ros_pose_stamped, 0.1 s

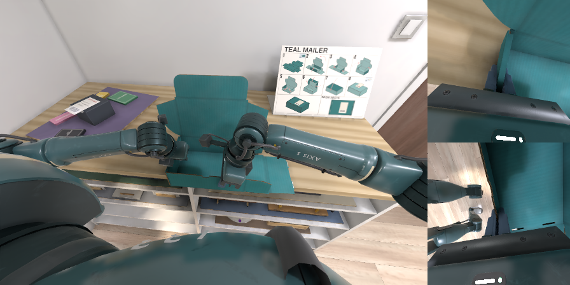R 353 102 52, -6 24 -97, 96 27 1, 3. L 399 285 34, 46 12 -88, 27 -96 1, 10. Base. Head 22 45. Camera 104 30 473, 66 26 -71, 37 -93 0
right_pose: {position: {x: 0.3530, y: 0.1021, z: 0.0517}, orientation: {x: -0.600, y: -0.790, z: -0.077, w: 0.096}}
right_gripper: {position: 0.0027}
left_pose: {position: {x: 0.3994, y: 0.2850, z: 0.0335}, orientation: {x: -0.960, y: -0.134, z: -0.244, w: 0.031}}
left_gripper: {position: 0.0097}
base: {forward: 0.0000, left: 0.0000, turn_left: 0.000}
head: {pan: 0.380, tilt: 0.786}

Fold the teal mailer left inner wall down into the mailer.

right_pose: {position: {x: 0.3524, y: 0.1023, z: 0.0537}, orientation: {x: -0.601, y: -0.789, z: -0.074, w: 0.105}}
right_gripper: {position: 0.0000}
left_pose: {position: {x: 0.3988, y: 0.2868, z: 0.0106}, orientation: {x: -0.961, y: -0.138, z: -0.237, w: 0.035}}
left_gripper: {position: 0.0074}
head: {pan: 0.377, tilt: 0.785}
